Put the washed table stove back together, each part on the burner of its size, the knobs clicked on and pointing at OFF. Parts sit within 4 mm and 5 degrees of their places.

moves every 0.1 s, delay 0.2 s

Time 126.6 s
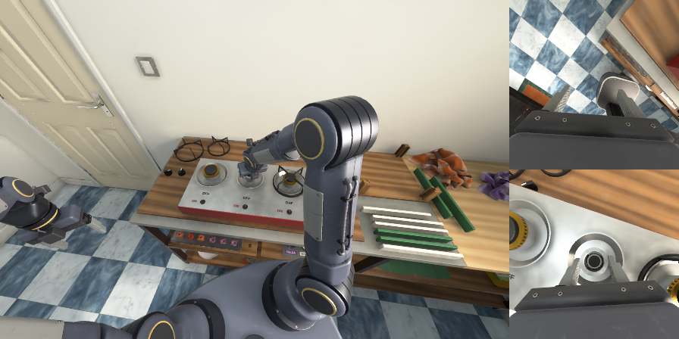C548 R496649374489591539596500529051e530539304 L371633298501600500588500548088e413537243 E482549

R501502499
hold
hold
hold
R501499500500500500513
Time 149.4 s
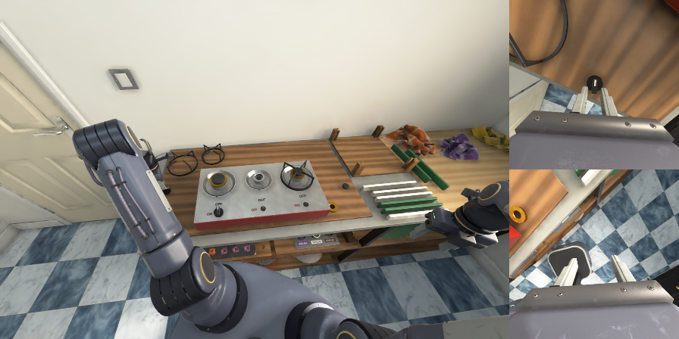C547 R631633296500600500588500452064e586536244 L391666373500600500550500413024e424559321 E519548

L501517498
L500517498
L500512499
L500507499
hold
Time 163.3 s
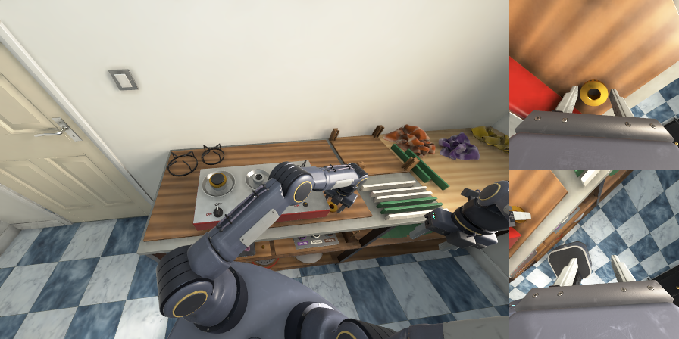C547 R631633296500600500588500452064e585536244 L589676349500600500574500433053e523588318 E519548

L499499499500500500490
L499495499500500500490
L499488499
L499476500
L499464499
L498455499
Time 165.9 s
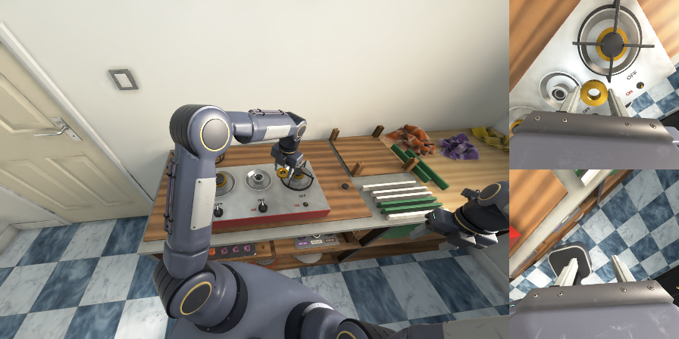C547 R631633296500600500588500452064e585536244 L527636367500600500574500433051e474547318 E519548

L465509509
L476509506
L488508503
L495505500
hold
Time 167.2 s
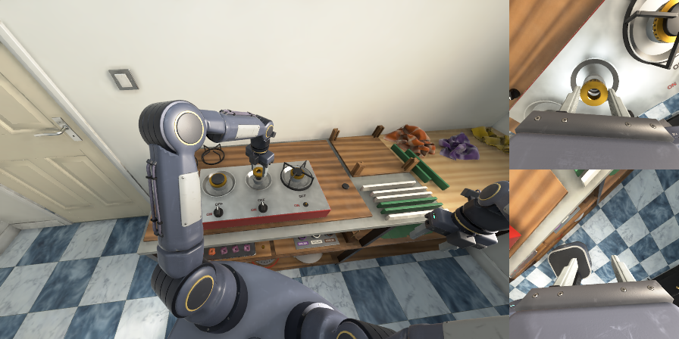C547 R631633296500600500588500452064e585536244 L505642374500600500575500434051e462547319 E519548

L499509499
L499507499
L499506499
L499504499
L499502499
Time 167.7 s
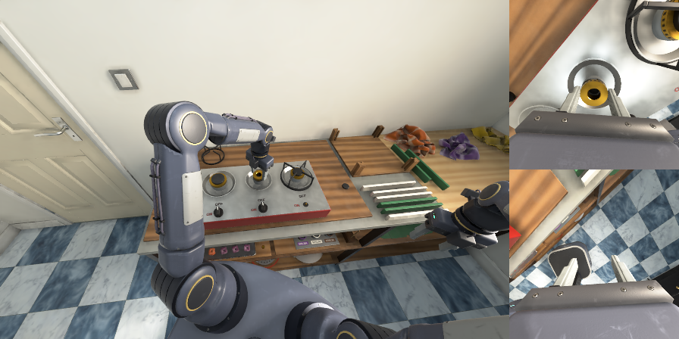C547 R631633296500600500588500452064e585536244 L505648373500600500574500433051e463548321 E519548

hold
hold
hold
L500499499500500500513
hold
hold
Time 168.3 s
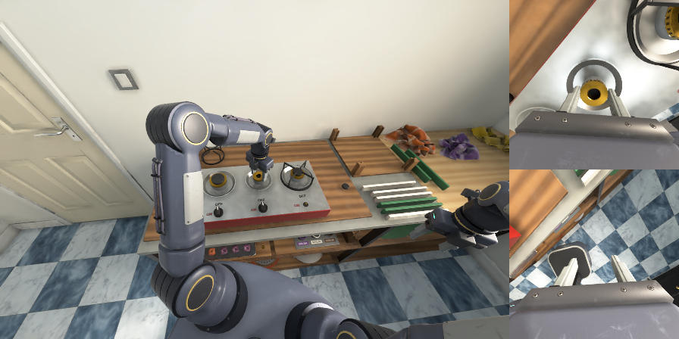C547 R631633296500600500588500452064e585536244 L505649373500600500574500433051e464548321 E519548

hold
L498496500
L497490500
L492486502
L484485505
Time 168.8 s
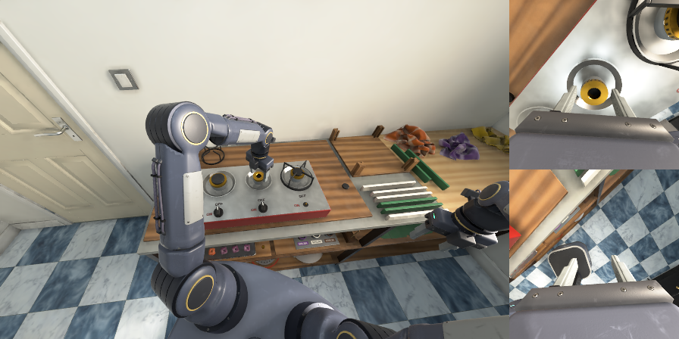C547 R631633296500600500588500452064e585536244 L505648373500600500574500433064e464548321 E519548

L472488510
L462493515
L455498517
L452501518
L449504519500501500500
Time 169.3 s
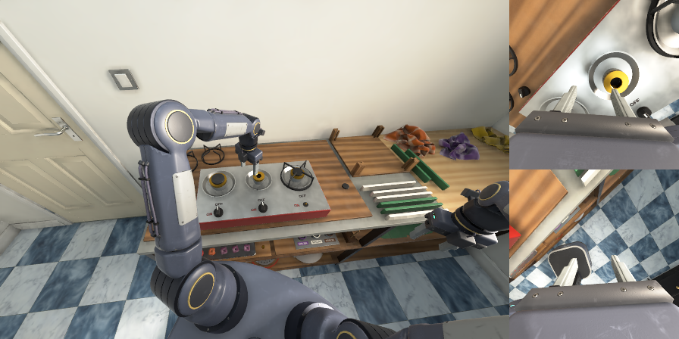C547 R631633296500600500588500452064e585536244 L492643379500600500574500433064e457547319 E519548

L449506519
L450508519
L451509519
L450509519
L450510519
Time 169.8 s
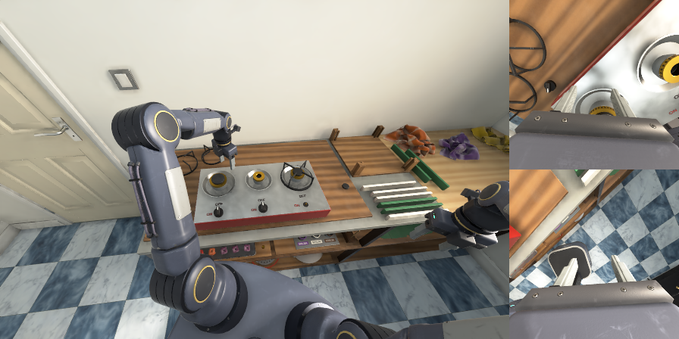C547 R631633296500600500588500452064e585536244 L466646389500600500574500432064e448550322 E519548

L451510519
L453511518501501500500
L458510516
L467510512
L478508508
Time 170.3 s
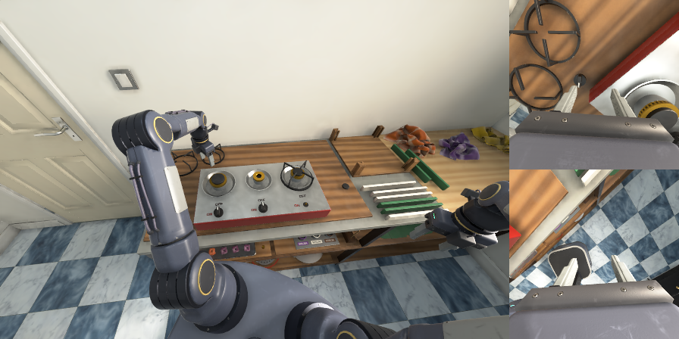C547 R631633296500600500588500452064e586536244 L438652400500600500573500432064e438560329 E519548

L488506504
L494503501
L499501499500500500500
L500499499
hold
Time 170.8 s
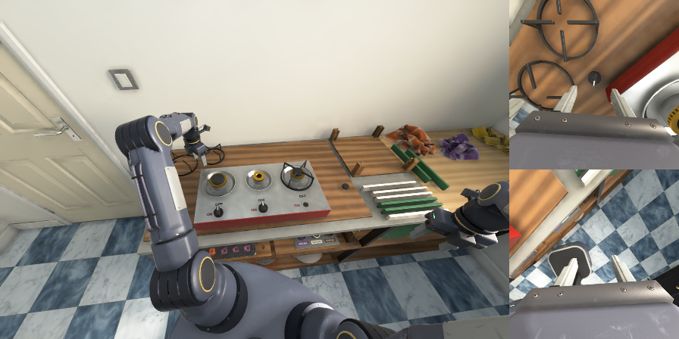C547 R631633296500600500588500452064e585536244 L432655403500600500573500432064e436563331 E519548

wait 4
L501499499
hold
hold
hold
L500499499500500500462
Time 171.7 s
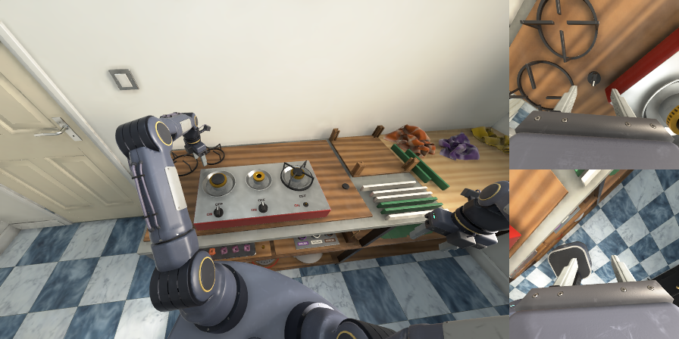C547 R631633296500600500588500452064e585536244 L432655403500600500573500432064e436563332 E519548

hold
hold
hold
hold
hold
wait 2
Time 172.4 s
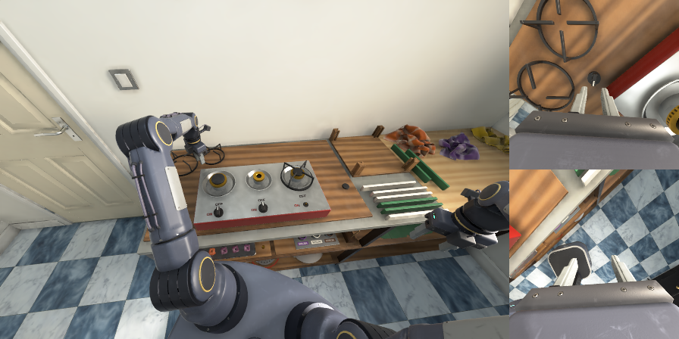C547 R631633296500600500588500452064e585536244 L432655403500600500573500432026e436563332 E519548

L499508498500503500500
L499517498500506500500
L499522498500505500500
L500523498
L500523499
L500522499
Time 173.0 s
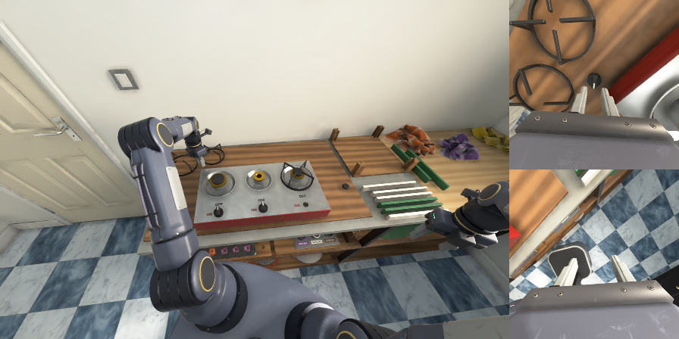C547 R631633296500600500588500452064e586536244 L432661403500600500569500428026e435566333 E519548

L500521499
L500519499
L500513499
L500508499
hold
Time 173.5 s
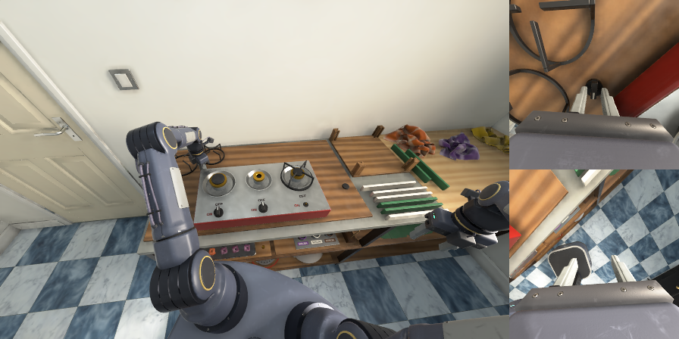C547 R631633296500600500588500452064e586536244 L432673402500600500569500427026e435571337 E519548

L500500499
hold
hold
L500499499501500500474
hold
hold
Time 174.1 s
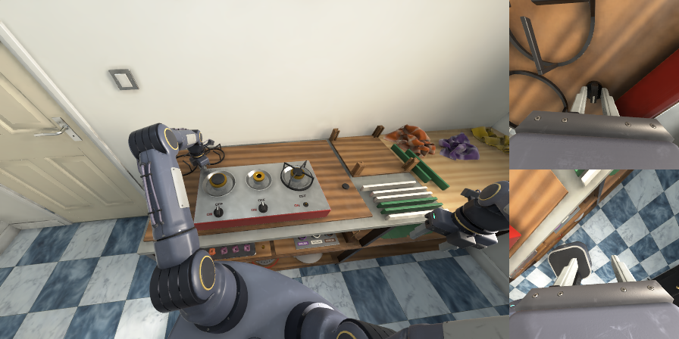C547 R631633296500600500588500452064e585536244 L432675402500600500569500427026e435572338 E519548

hold
hold
hold
hold
hold
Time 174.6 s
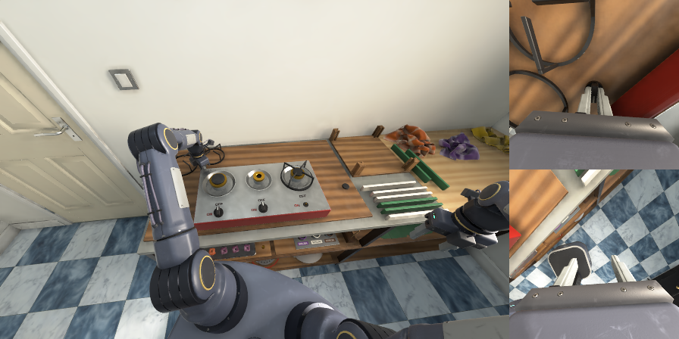C547 R631633296500600500588500452064e586536244 L432675402500600501569500427011e435572337 E519548

L500495499
L500488499
L501478499500504500500
L503469498499510500500
L506462496500515500500
L510460494500517500500
L514461492500517500500
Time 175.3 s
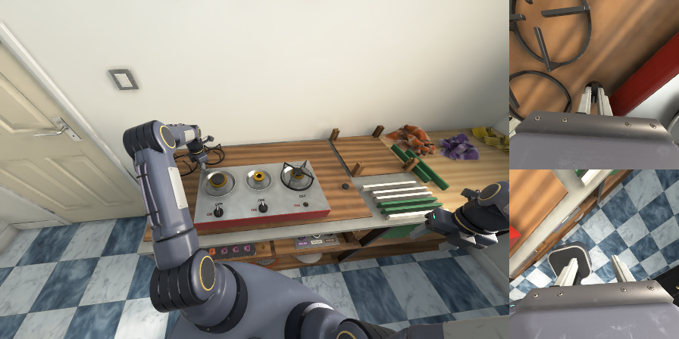C547 R631633296500600500588500452064e586536244 L432667402500600500564500423011e435568335 E519548

L518466490500516500500
L521472488500515500500
L525476487500515500500
L528482485499515500500
L531486483500516500500
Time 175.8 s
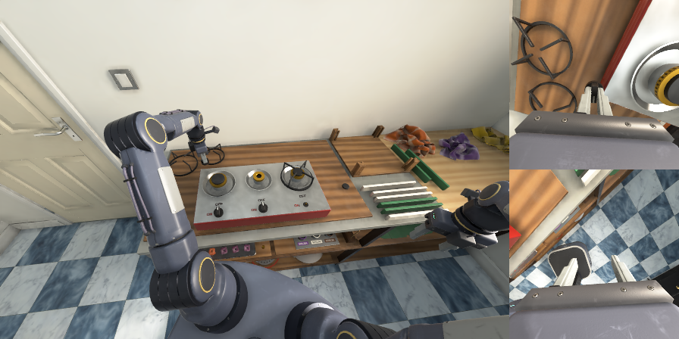C547 R631633296500600500588500452064e585536244 L440649398500600501538501408011e436557326 E519548

L534490481500516500500
L538493479500518500500
L540496479500518500500
L541496479500518500500
L541496478500519500500
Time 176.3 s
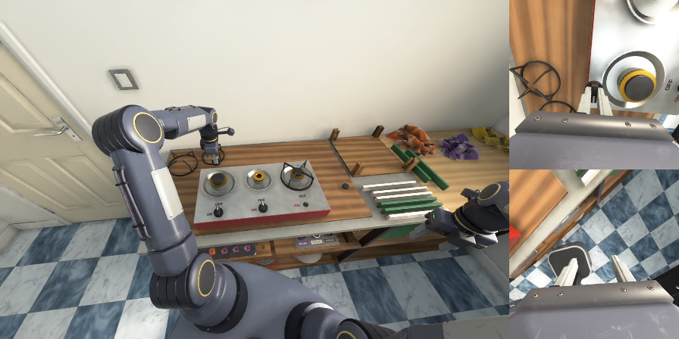C547 R631633296500600500588500452064e585536244 L458642389500600500509500400011e439551320 E519548

L541496478500519499500
L540497479499519499500
L540497479499519500500
L541497478500519500500
L541496478500519500500
